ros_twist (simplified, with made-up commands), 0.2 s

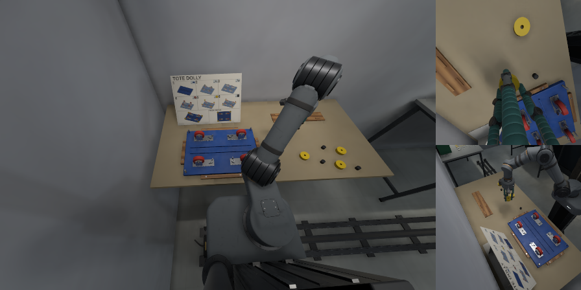R 505 -259 122, 0 -1 -100, -97 -25 0, 46. Base. Camera 11 164 735, 56 -4 -83, -6 -100 0

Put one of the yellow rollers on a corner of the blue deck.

twist: {linear: {x: 0.036, y: 0.222, z: 0.023}, angular: {x: 0.00, y: 0.00, z: 0.00}}
gripper: {position: 0.042}
cmd_vel: {linear: {x: 0.000, y: 0.000}, angular: {z: 0.00}}
